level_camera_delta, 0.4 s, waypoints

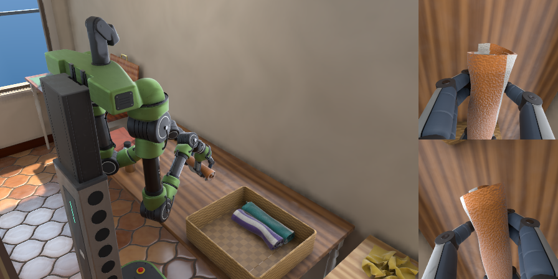R -11 981 1440, 10 99 7, -81 12 -58, 17, tips 0 -17 145, 12 16 147, -12 17 147. L -106 981 1552, 8 99 8, 74 -12 66, 18, tips 0 18 145, 12 -16 146, -12 -17 146. Base. Camera 1920, 0 48 88, 100 -1 0

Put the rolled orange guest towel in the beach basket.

R496452449504506495498t500501500i500499499m500499500 L495452448504498495499t500500500i500500500m500501499 B500498500
